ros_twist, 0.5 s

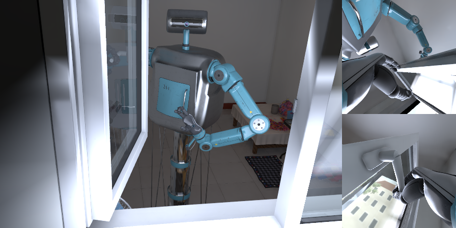R 573 55 1769, 20 98 -9, -5 10 99, 0, tips 14 38 123, 21 45 124, 7 47 123. L 295 177 1454, 89 3 46, 34 62 -71, 70, tips 15 -4 124, 21 -89 126, 4 -89 125. Camera 1508 992 2120, -75 -53 -40, -59 80 4

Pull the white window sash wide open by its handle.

right_twist: {linear: {x: 0.025, y: -0.038, z: -0.004}, angular: {x: 0.03, y: 0.00, z: 0.03}}
right_gripper: {position: 0.000}
right_thumb: {thumb_x: -0.001, thumb_y: 0.003, thumb_z: 0.001}
right_index: {index_x: 0.000, index_y: -0.002, index_z: -0.002}
right_middle: {middle_x: -0.002, middle_y: -0.001, middle_z: 0.003}
left_twist: {linear: {x: 0.000, y: 0.000, z: 0.000}, angular: {x: 0.00, y: 0.00, z: 0.00}}
left_gripper: {position: 0.071}
left_thumb: {thumb_x: 0.000, thumb_y: 0.000, thumb_z: 0.000}
left_index: {index_x: 0.000, index_y: 0.000, index_z: 0.000}
left_middle: {middle_x: 0.000, middle_y: 0.000, middle_z: 0.000}
